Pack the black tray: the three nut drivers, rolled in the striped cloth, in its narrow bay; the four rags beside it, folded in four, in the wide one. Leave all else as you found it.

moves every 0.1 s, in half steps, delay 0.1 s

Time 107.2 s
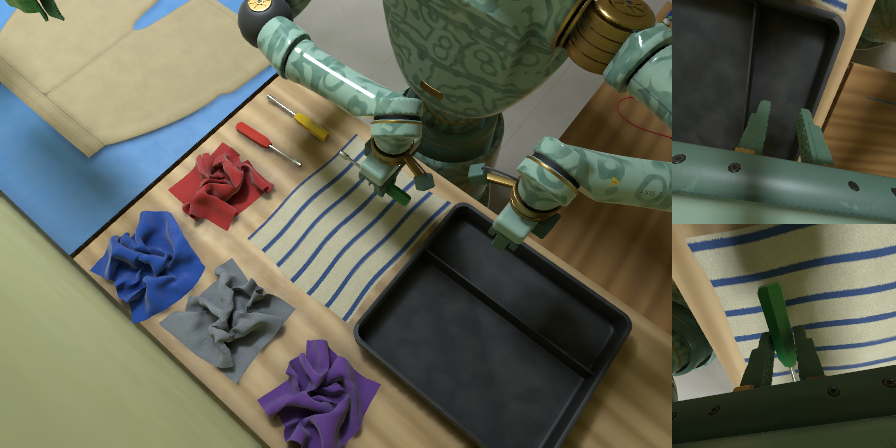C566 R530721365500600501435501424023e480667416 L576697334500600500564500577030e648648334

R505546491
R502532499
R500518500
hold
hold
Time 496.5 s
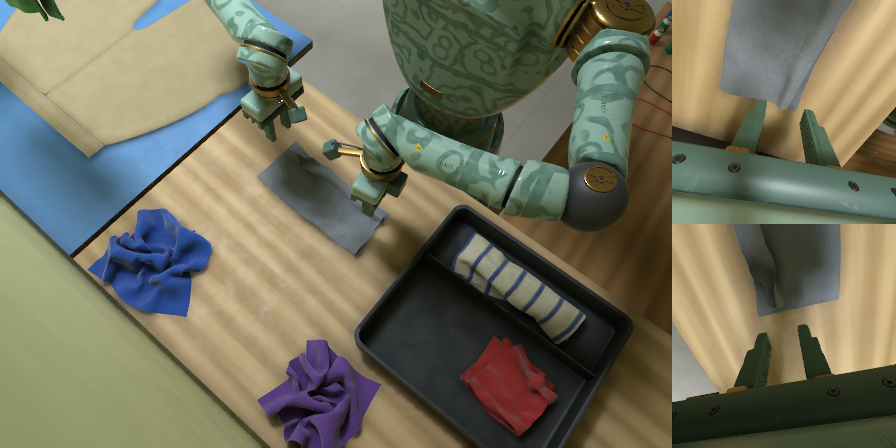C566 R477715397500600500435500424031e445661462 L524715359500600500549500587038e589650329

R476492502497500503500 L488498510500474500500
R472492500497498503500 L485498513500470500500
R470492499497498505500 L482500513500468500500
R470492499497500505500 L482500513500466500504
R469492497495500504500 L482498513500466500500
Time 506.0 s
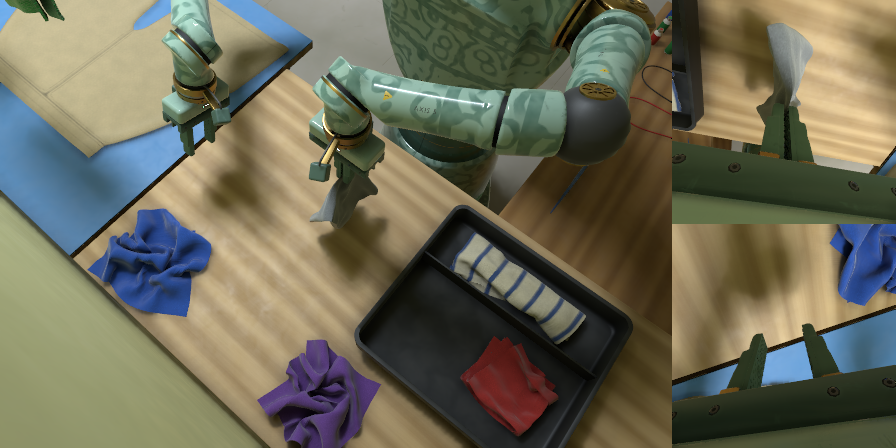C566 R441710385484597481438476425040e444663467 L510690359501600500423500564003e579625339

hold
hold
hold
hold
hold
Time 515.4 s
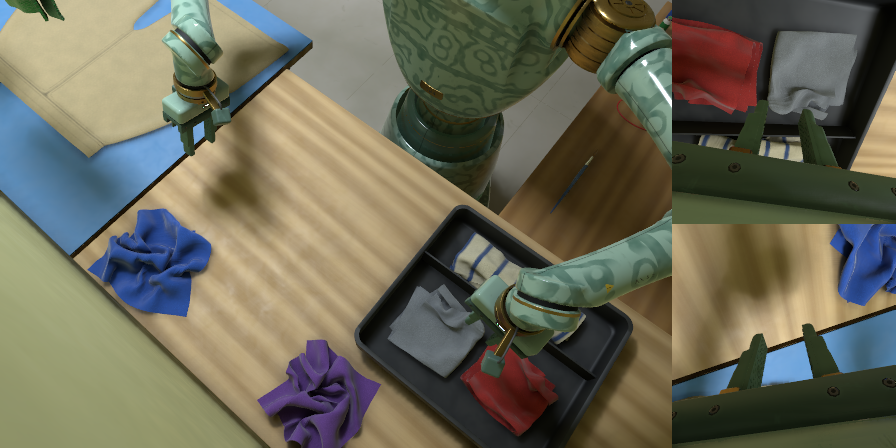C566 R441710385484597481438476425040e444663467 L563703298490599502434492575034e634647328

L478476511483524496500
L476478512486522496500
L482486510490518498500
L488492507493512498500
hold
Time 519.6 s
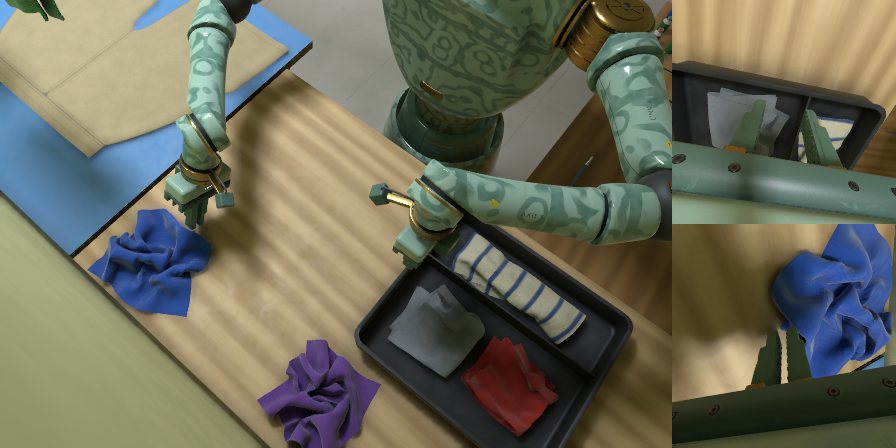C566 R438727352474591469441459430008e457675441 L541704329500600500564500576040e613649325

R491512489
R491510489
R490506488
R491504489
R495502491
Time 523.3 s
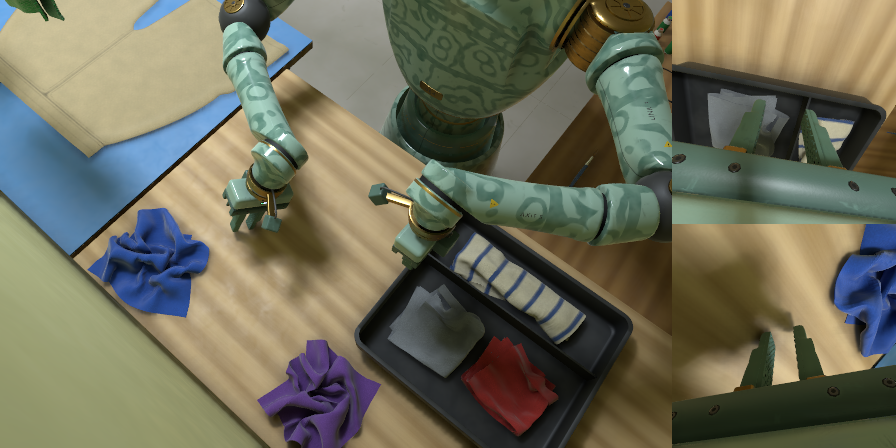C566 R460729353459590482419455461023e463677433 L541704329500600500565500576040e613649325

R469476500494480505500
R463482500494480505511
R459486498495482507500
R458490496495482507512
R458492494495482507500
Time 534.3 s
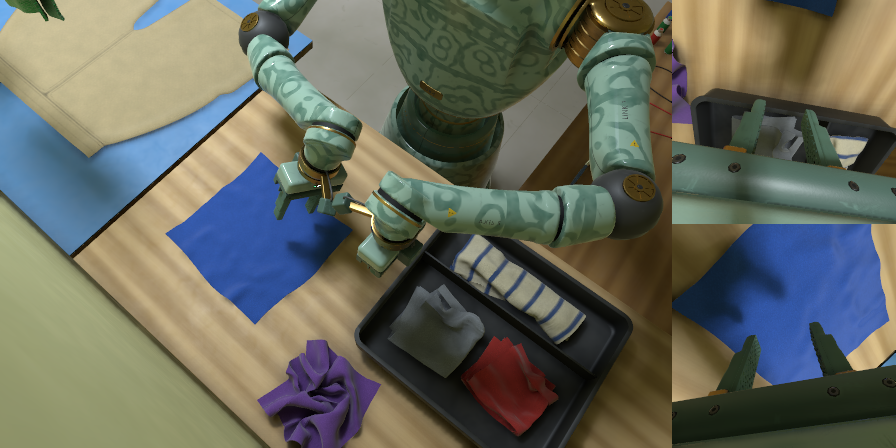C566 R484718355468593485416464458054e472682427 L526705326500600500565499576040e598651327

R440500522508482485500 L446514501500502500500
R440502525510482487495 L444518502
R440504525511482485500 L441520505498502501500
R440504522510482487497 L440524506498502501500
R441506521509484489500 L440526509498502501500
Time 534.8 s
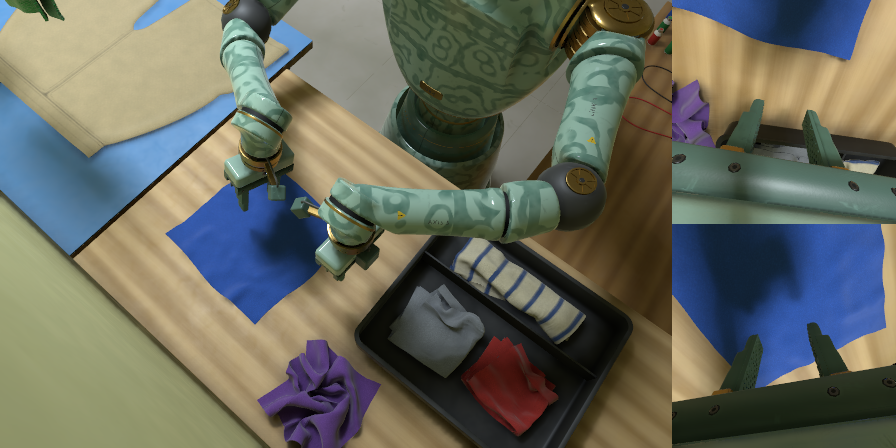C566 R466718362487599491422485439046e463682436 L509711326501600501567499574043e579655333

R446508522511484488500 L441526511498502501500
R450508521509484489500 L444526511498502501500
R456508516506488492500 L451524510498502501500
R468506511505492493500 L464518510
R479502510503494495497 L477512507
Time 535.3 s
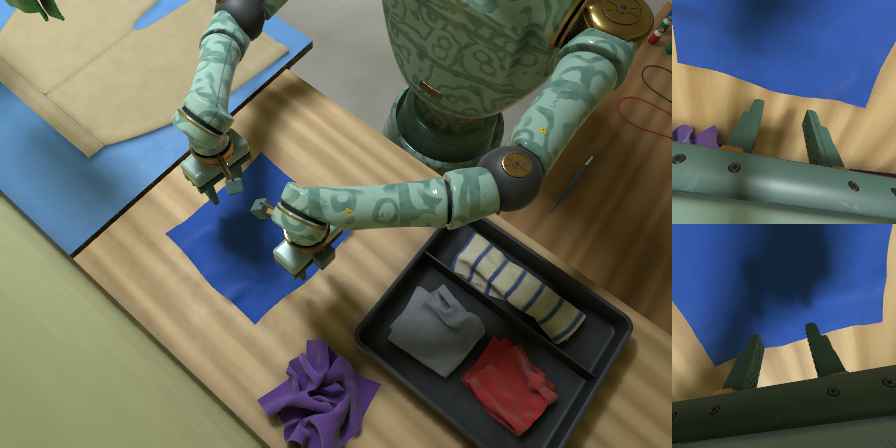C566 R452721367499600499430498429046e461681438 L494718329501600500568499573043e564660343

R491500505 L490506503
hold
L500498500
hold
hold
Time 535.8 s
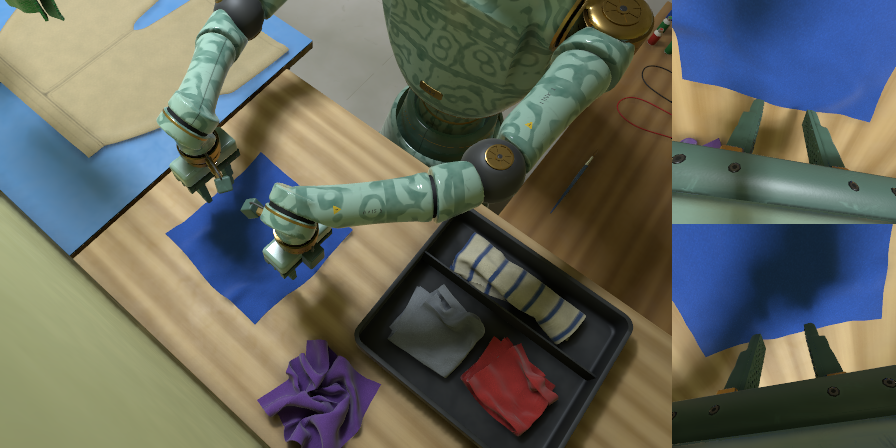C566 R450721368500600500431500427043e461680438 L491719329500600500568500573043e562660344

hold
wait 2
R500504503 L500504500
R500512503 L500512500
R500518503 L500520500500502500500
R501522504 L500522500
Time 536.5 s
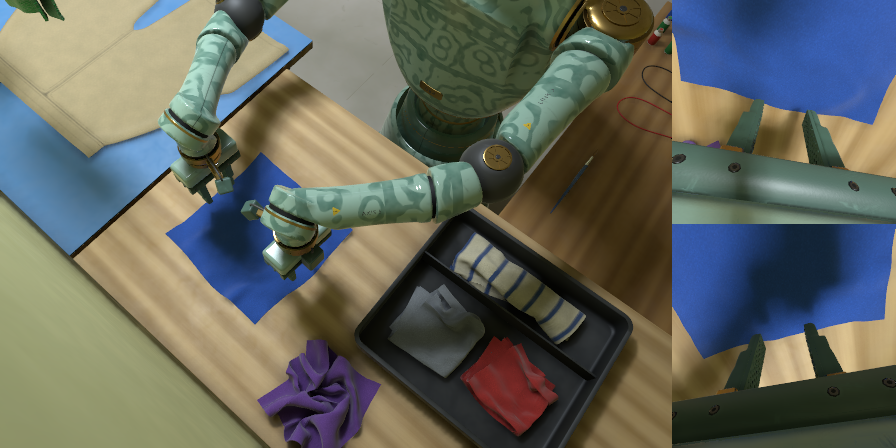C566 R449724368500600500431500427043e462682438 L491722329500600500569500573043e562662345

R501522504501502502500 L500524500
R501522504 L498524501500502500500
R501522504 L498522501
R501520504 L500520500
R500514503 L500516500
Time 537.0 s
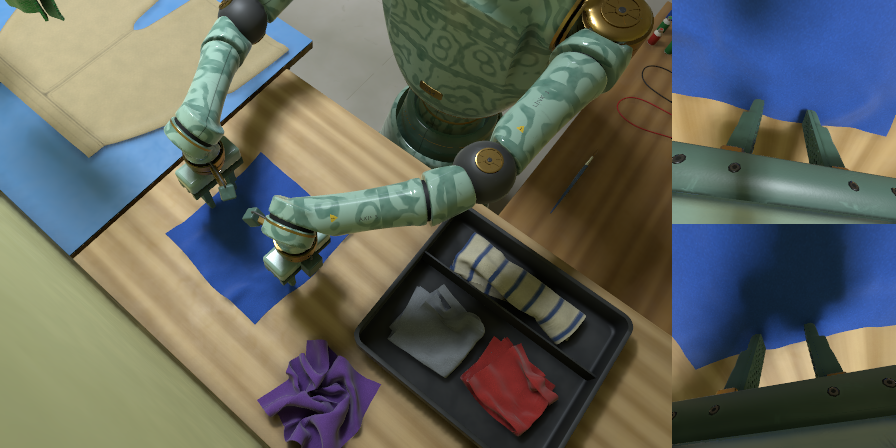C566 R450730369500600500431500428043e462685439 L491728329500600500569500572043e561665346

R500508503 L500510500
hold
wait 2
R500500500 L501500502
R500504500 L501502502
R503506500 L500504500
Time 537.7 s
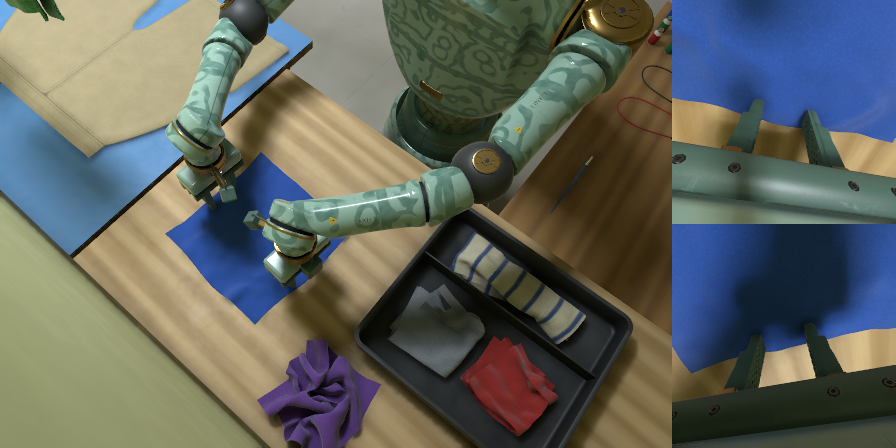C566 R449732369500600500431500428043e463686440 L491730329500600500569500572043e560667347

R503506500 L500506500
R501508502500500500496 L501506502500500500495
R503508503 L503506503
R503508503500500500495 L503506503500500500496
R503506503 L503506503
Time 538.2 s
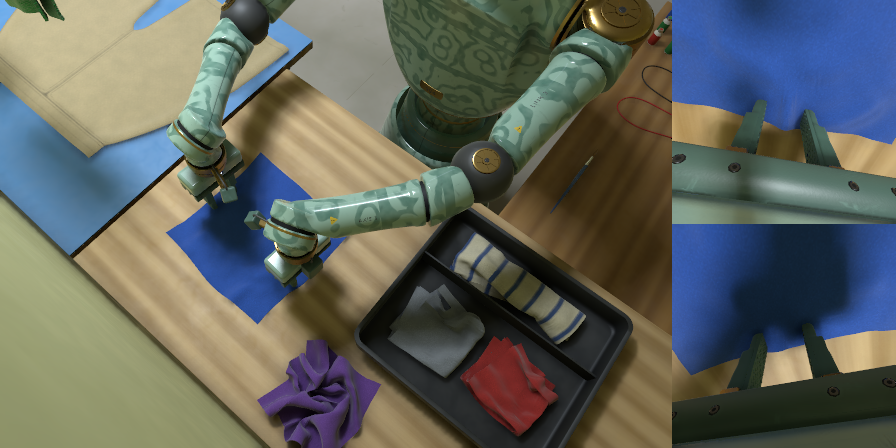C566 R450732369499600500431500428035e463686440 L491731329500600499569500572035e561667347

R504508505502500499495 L503506503502500499495
L505506503
R503506503500500500495 L505506503502500499495
R504506505
R504506505500500500495 L503506503500500500495
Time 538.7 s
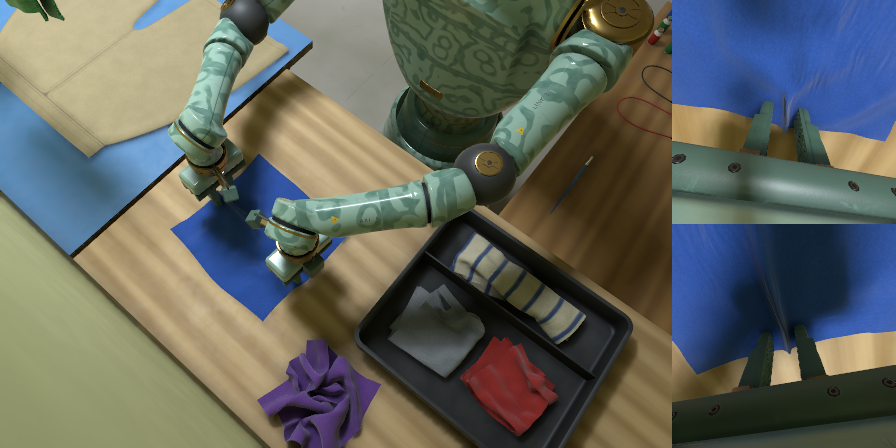C566 R450732370499600500431500428024e462687440 L491731330500600500569500572025e561667346

L504506505
R503506503502500499495 L504506505502500499495
R504506505 L504504505
R504506505500500500496 L504506505500500500495
R504508505 L504506505
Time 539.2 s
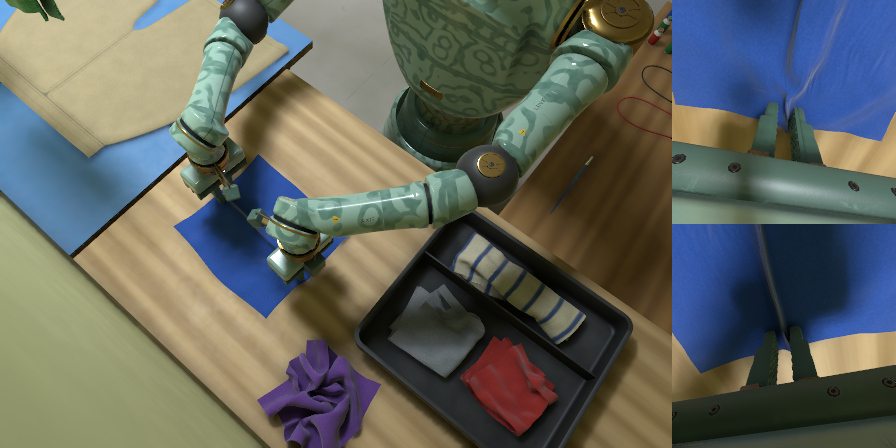C566 R451732370499600500431500428011e462687441 L492731330500600500569500572010e562667345

R504508505502500499497 L504506505502500499497
R504506505
R503506503500500500495 L504506502502500499495
R503506503 L505506503
R503506503
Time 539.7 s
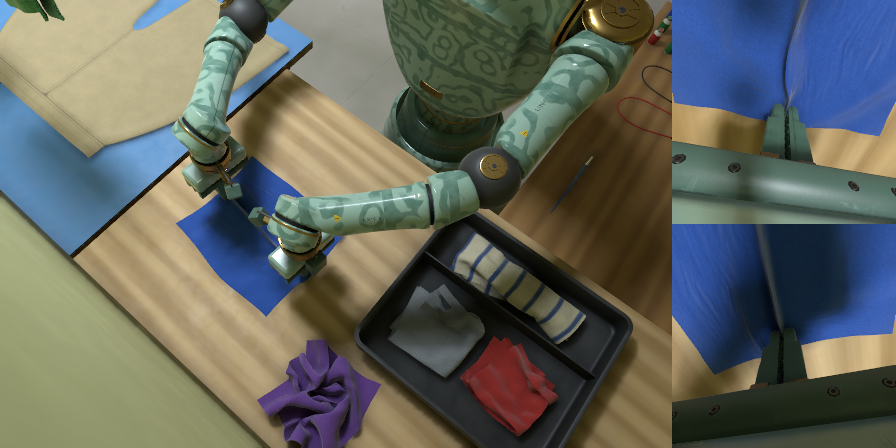C566 R451732371499600500431499428002e462687442 L493731331500600500570500572002e563667345

L503506503500500500500
hold
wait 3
L501504502
R501496502 L501494502
R501482502500502497500 L503480503
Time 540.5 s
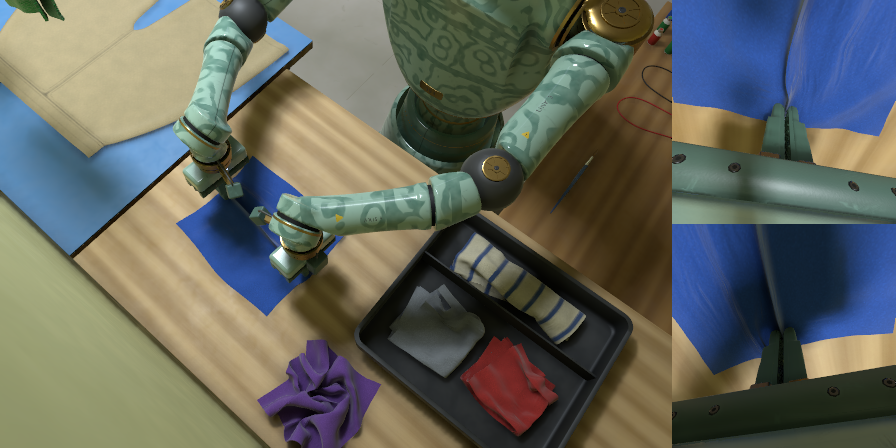C566 R452732371499600500431499428002e462687442 L493731331500600500570500572002e564667344

R501462502 L504462502
R501450502500500497500 L504452502503500500500
R502450499502498499500 L503450500503498500500
R500450494500496500500 L503450497500496500500
R499450493500496500500 L504450499499496498500
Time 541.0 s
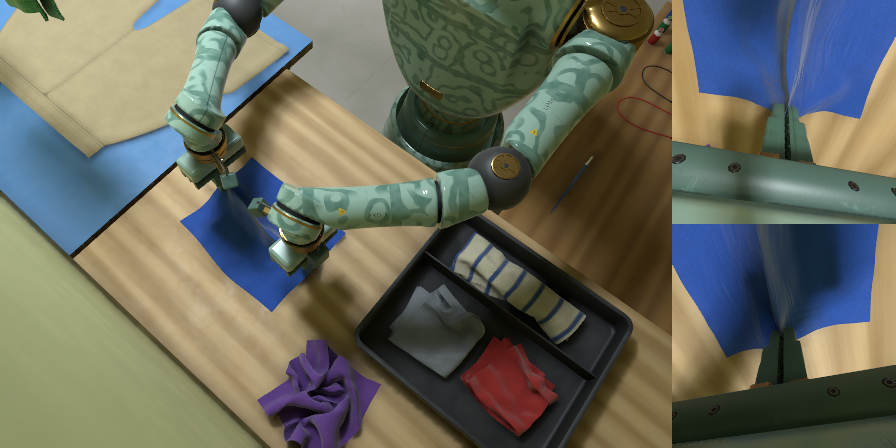C566 R452722371501600500431501428002e460682441 L493721331500600501569500572002e565662342

R499450493500496500500 L506448500500496500500
R500450494500496500500 L507450499500496500500
R502450493500496500500 L506452498502496499500
R501454492500496500500 L506454498502496499500
R500458494500496500500 L506458500500496500500
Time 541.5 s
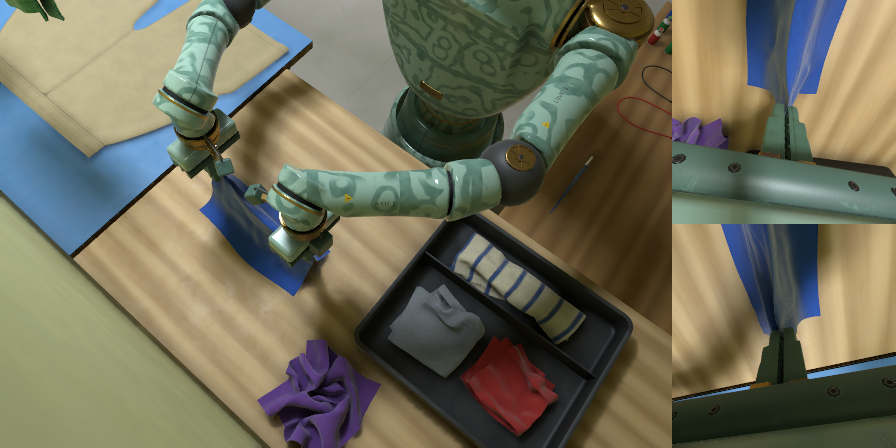C566 R451709369501600500434501425002e458673438 L495707330500600501566499575002e566655341

R500468494 L506468500
R500478497500498500500 L503480500500498500500
L502490499
R500496500
L501498502
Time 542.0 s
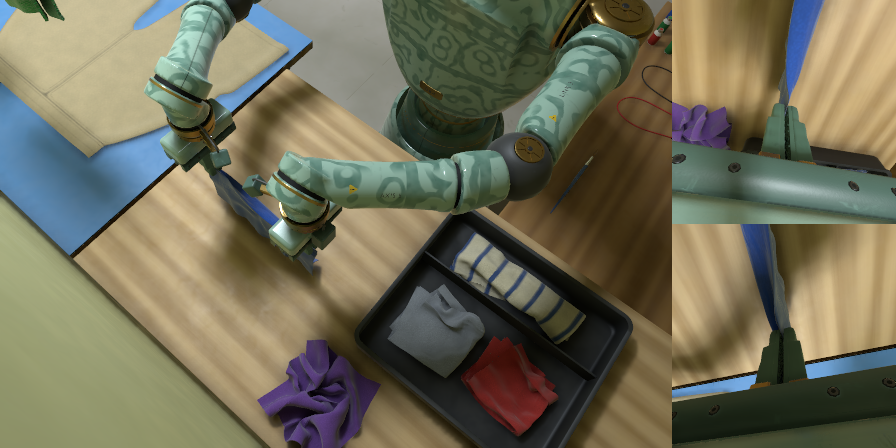C566 R451701367501600500435501424002e458667436 L495700330500600501564499576002e567650340

hold
hold
hold
hold
hold
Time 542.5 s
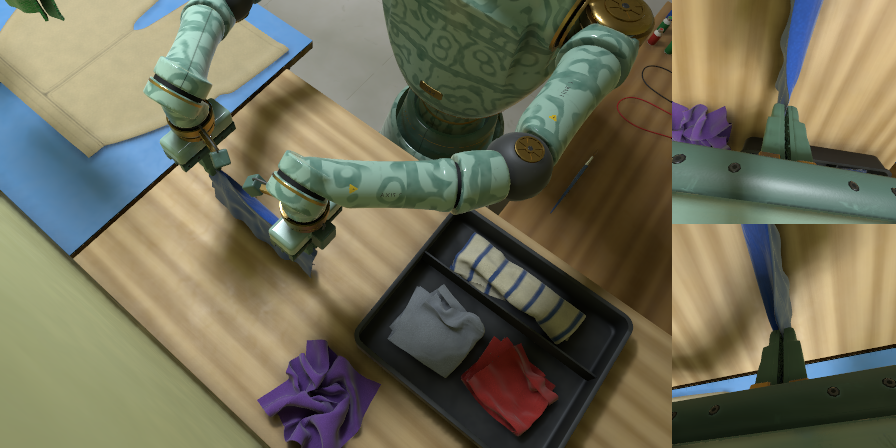C566 R451701367501600500435501424002e458667436 L495700330500600501564499576002e567650340

hold
hold
hold
hold
hold
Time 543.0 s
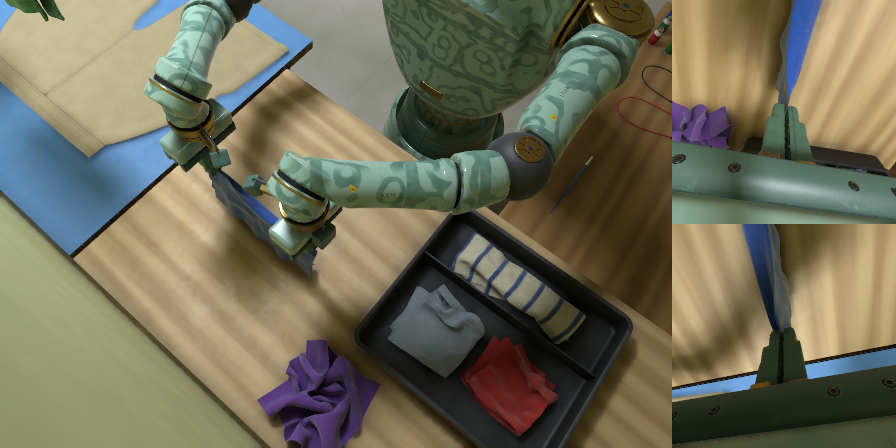C566 R451701367501600500435501424002e458667436 L495700330500600501564499576002e567650340

hold
hold
hold
hold
hold
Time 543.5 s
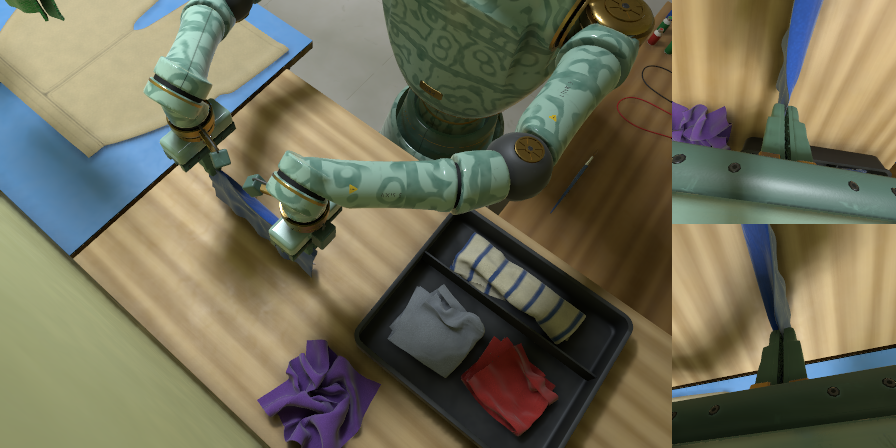C566 R451701367501600500435501424002e458667436 L495700330500600501564499576002e567650340

hold
hold
hold
hold
hold
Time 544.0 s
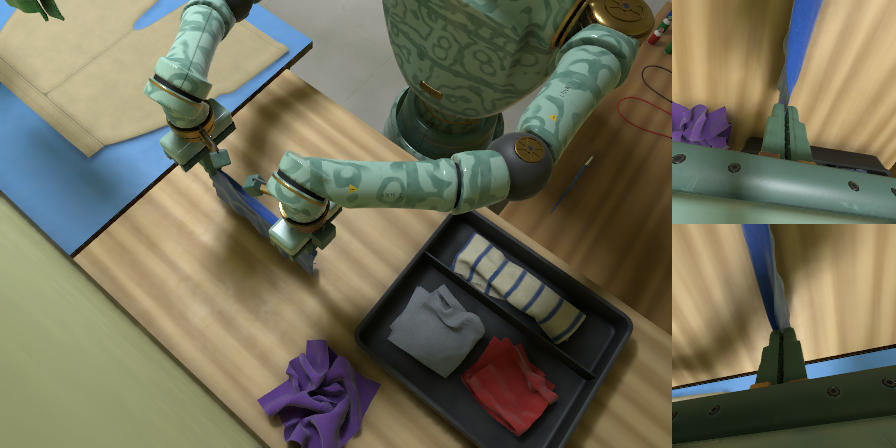C566 R451701367501600500435501424002e458667436 L495700330500600501564499576002e567650340

hold
hold
R506502508498500504500 L506502508497500503500
R516504516495500507500 L513504515494500505500
R522506523491500508500e484528534 L522508523491500508500
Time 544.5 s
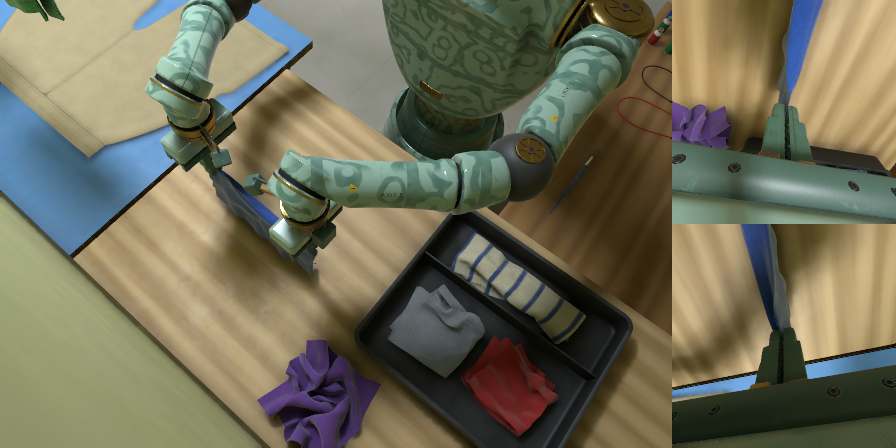C566 R452702368499600499435498424002e457669439 L496700331499600499564502576002e570651338

R525510529489498509500 L526510528488500508500
R526512531488498510500 L527514529486500509500e542496478
R525514529486500512500 L526516528486500512500
R522516529485500513500 L523516528485500513500
R522520529485500513500 L523520528485500513500
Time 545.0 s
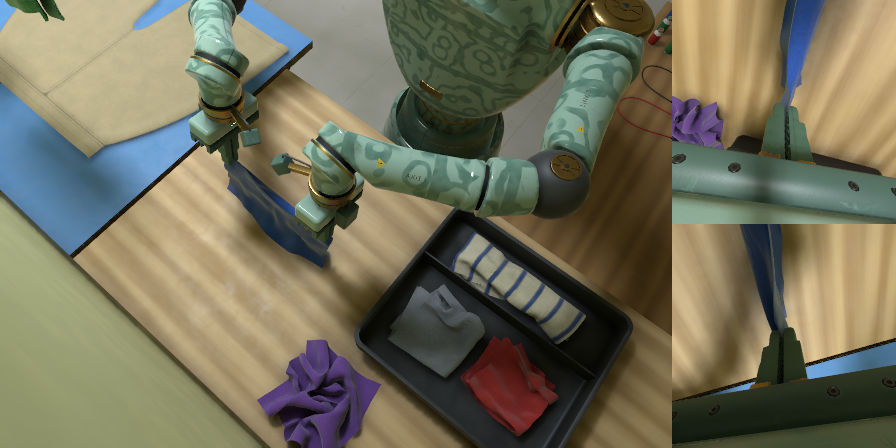C566 R459705376489598487437482424002e453678451 L503704338489598486563518575002e581651332

R520522527485502513500 L522522526485500513500
R521524524485502513500 L522524526485500513500
R521526524485500513500 L521524524485500513500
R518526524485500513500 L519526523486500512500
R517528523485500513500 L518530521486500512500
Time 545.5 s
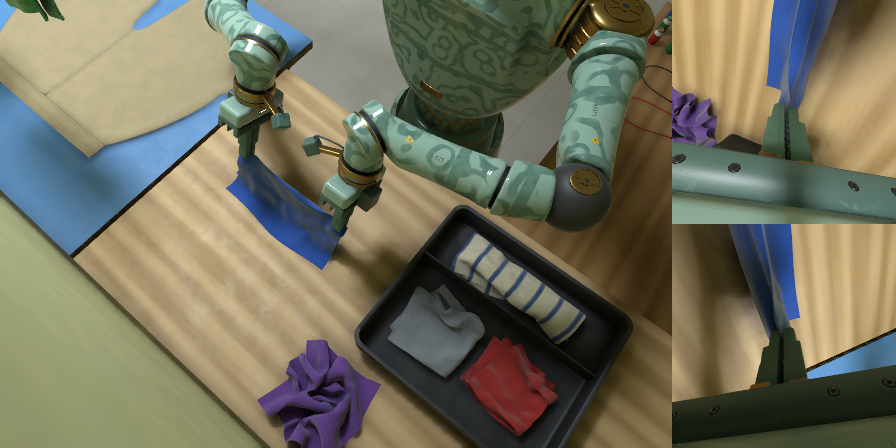C566 R464712382478594474440465428002e453686459 L508710345478594473560535572002e586654330

R517530520486500512500 L518530519485500513500
R517532520486502512500e517544535 L517530520485500513500
R515530518485502513500 L517530520485500513500
R514530520486500512500 L517530520488502510500
R514532520489500509500 L517532520489500509500
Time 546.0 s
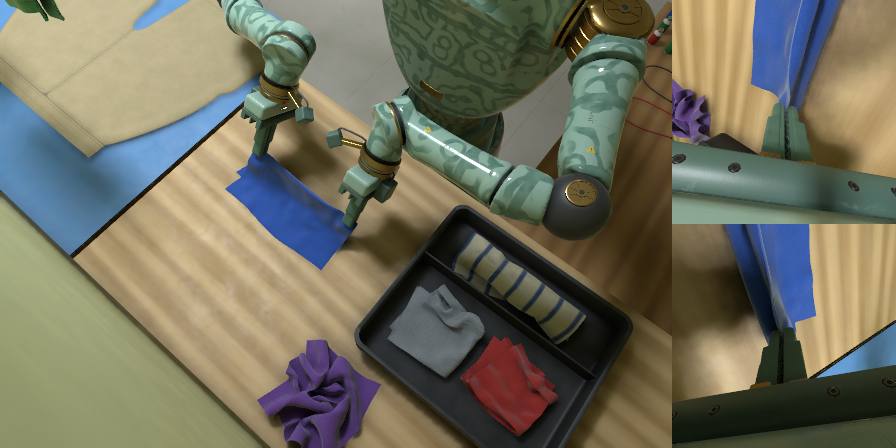C566 R469721388466585460445447435002e457698472 L513720351466585460555553565002e589661330

R514532517491500508500 L515532518491500508500
R513530515492500506500 L511530517491500508500
R509522511494500505500 L509522511493500504500
R506514508495500504500 L506514508494500502500
R504506505
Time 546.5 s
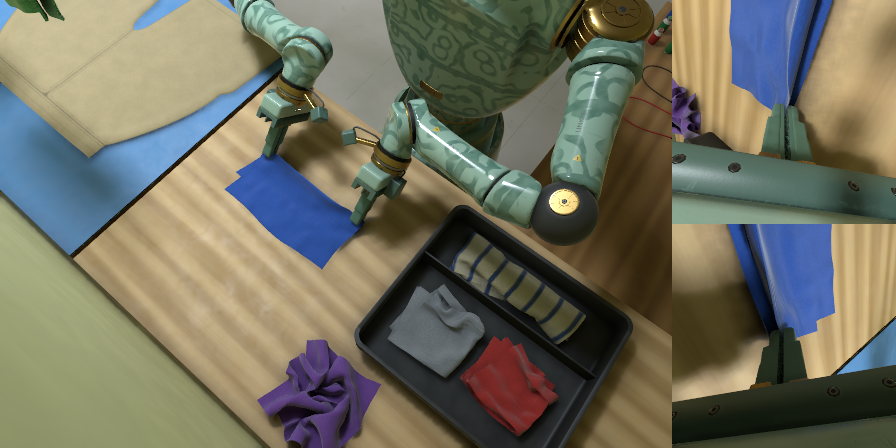C566 R472728392461580454449440439002e459703478 L516727355461580453551561561002e588667331

hold
hold
R501494502502500499500 L501496502502500499500
R501488502503500497500 L503492500506500498500
R504482505506502495500 L504488502507500496500
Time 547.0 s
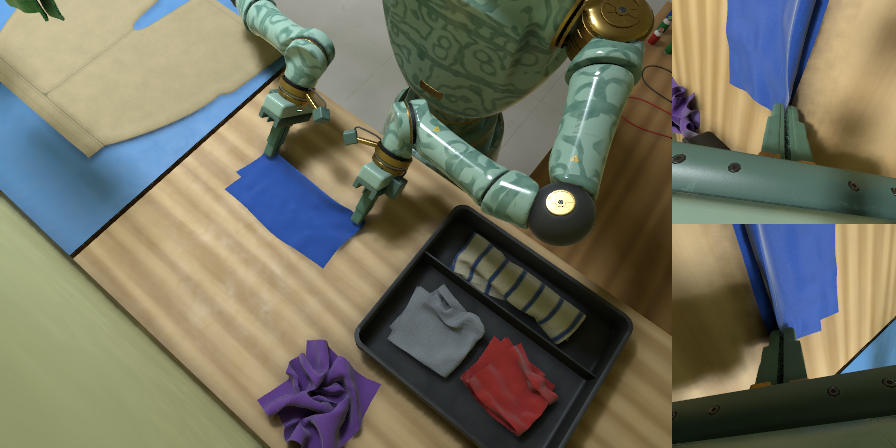C566 R473729392461579453449439439002e460703479 L517728355461579453551561560002e587667331

R506480508509502492500 L507486505508500494500
R510484512512500492500 L509490511511500491500
R515492518512500492500 L512496514512500490500
R518498521511500491500 L514498517511500491500
R517502523509500492500 L515500518509500492500
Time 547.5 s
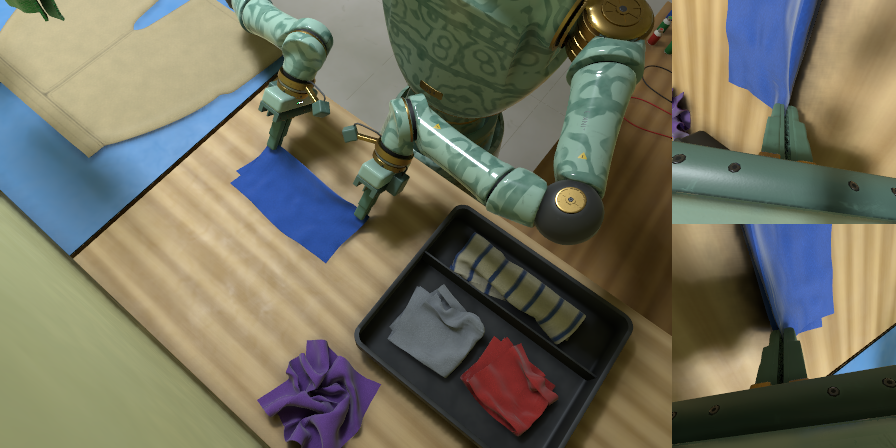C566 R475725395466585461445448435002e458701475 L519725357467586461555552566002e589664330

R514506520 L514504517
R514510517 L512508514
R512514514 L510510512
R509516511 L508510509
R506512508 L505510506
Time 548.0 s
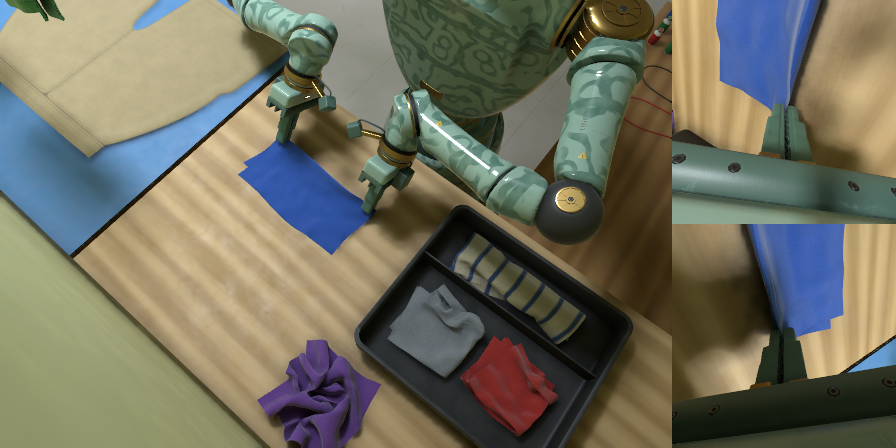C566 R479727400469588464443453433002e458701477 L522727361469588464557547568002e588664330

R504508505 L504506505
hold
hold
hold
hold
R500498500500500500510 L500498500500500500510
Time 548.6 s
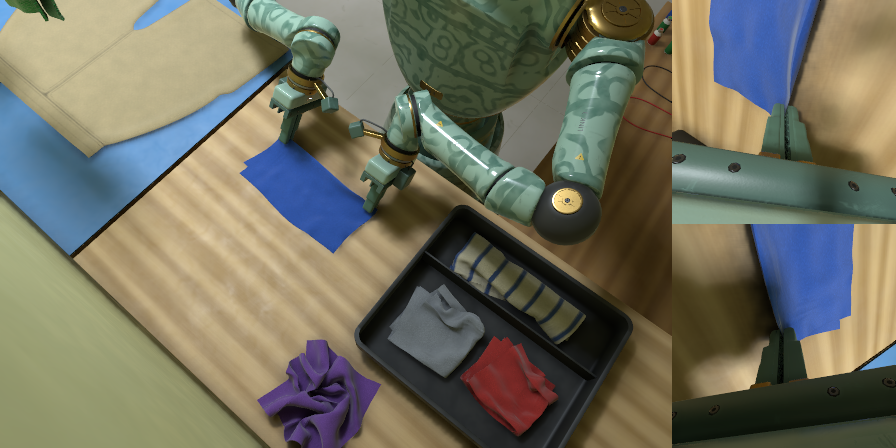C566 R480729401469588464443453433002e459702478 L523728362470588464557547568002e588665330

R500498500502500499514 L500498500500500500514
L503496500
R500496500500500500504 L503496500500500500504
hold
R501498502 L500498500
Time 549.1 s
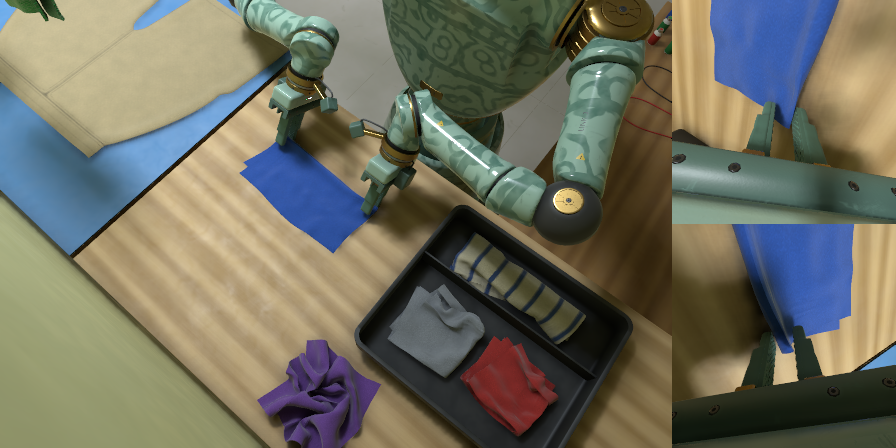C566 R480729401470588464443453432020e459702478 L523728362470588464557547568020e588665330

hold
hold
hold
R505486506502500496500 L504484507503498497500
R510470512503498495505 L509468514506496495505
R510460515508498494500 L510460515509490495500
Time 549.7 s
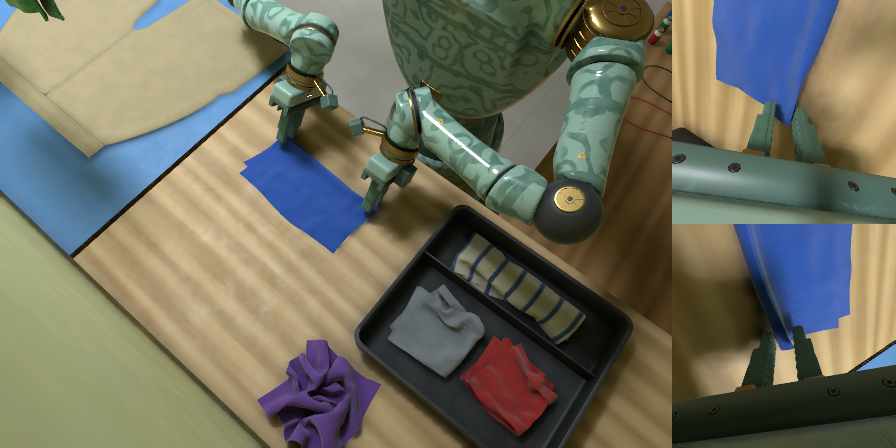C566 R481726402472589465442455432020e457700477 L524724363472590466557544569025e588662330

R507458515511500491507 L506460513513482497500
R498464510511500491500e479464481 L498470510516476497500
R490474506511500491509e484474490 L490480506514470498505
R483482504509500492500 L484484506514468501500
R477482504508498494500 L480484504514468501500
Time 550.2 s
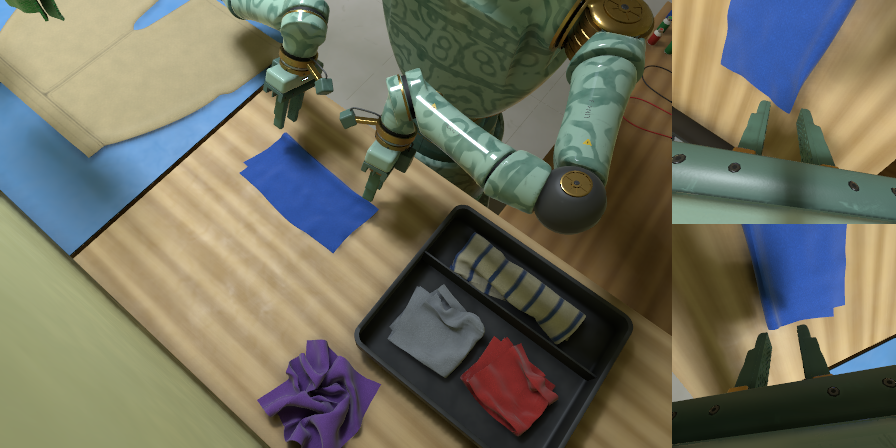C566 R479717404479594474439467428029e452691474 L522717366480594473538533586030e584654331

R474484504509498492500 L477488504514470501500
R471486503509500492504 L473490505514470501505
R471488503510500494500 L473492505516468500500
R470490502509500495500 L474494506514468501500
R472490500508500494500 L474496506514470501500
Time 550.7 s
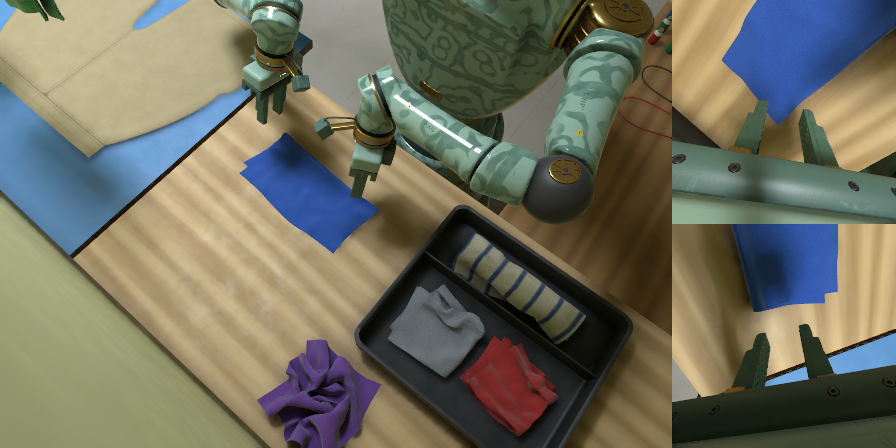C566 R472714405485597482438477425033e449686475 L516715367487597481513521597035e580652333

R474490501508500494504 L472498508513470500504
R477490501508500494500 L474498506510468499500
R477490501506500495500 L475500505508468501500
R479490500505500496500 L475500505507468499500
R480490498505500496500 L475500508506466498504
